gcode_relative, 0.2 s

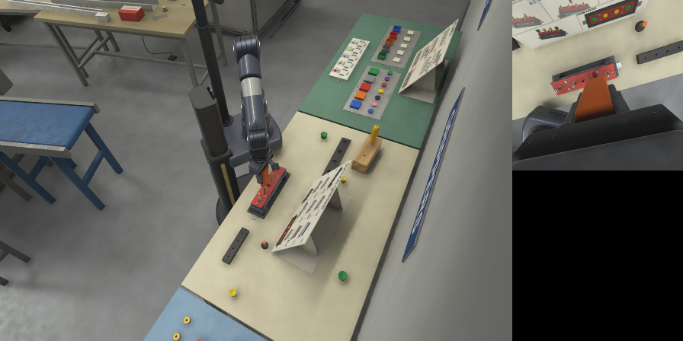R -53 -348 239, 1 0 -100, -81 -59 0, 42. Base. Camera -300 -1101 1356, 17 57 -81, 92 -39 -9

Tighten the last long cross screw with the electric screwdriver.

G91 G1 X0.6 Y0.0 Z-4.7 A0.0 B0.0 C0.0 S31.9
